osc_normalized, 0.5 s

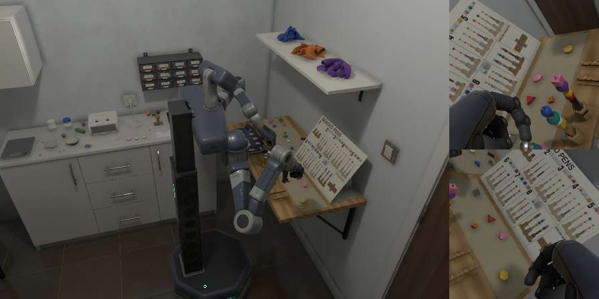R 320 -291 1066, 0 0 -100, 87 49 0, 13, tips 17 27 106, 18 66 108, 6 43 74, -10 40 66, -21 39 59. L 347 31 1016, 0 0 -100, -76 64 0, 0, tips 11 -36 106, 24 -55 108, 7 -44 73, -10 -40 65, -21 -41 59. Base. Camera -297 -1358 2062, 23 79 -57, 96 -28 0

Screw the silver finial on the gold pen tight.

[0.000, 0.000, 0.000, 0.000, 0.000, 0.000, 0.73, 0.000, 0.000, 0.000, 0.000, 0.000, 0.000, 0.000, 0.000, 0.000, 0.000, 0.000, 0.000, 0.000, 0.000, 0.000, -0.002, 0.002, 0.000, 0.000, 0.000, 0.000, 0.93, -0.005, 0.051, 0.012, 0.013, -0.066, 0.018, 0.000, 0.000, 0.000, 0.000, 0.000, 0.000, 0.000, 0.000, 0.000, 0.000, 0.000, 0.000]
